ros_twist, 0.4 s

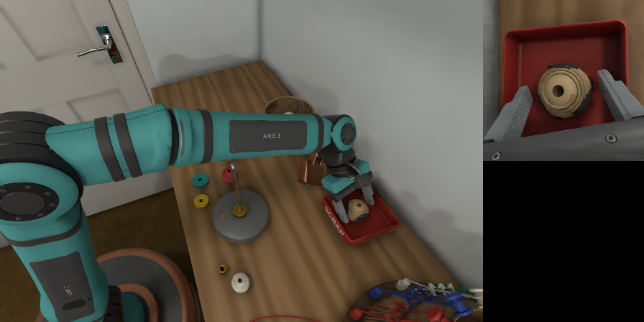R 810 118 838, 31 -44 -84, -91 -39 -13, 76. Camera 518 -183 1441, 2 65 -76, 99 -12 -7

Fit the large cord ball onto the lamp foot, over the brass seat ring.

twist: {linear: {x: -0.029, y: 0.031, z: 0.171}, angular: {x: 0.00, y: 0.00, z: 0.00}}
gripper: {position: 0.076}
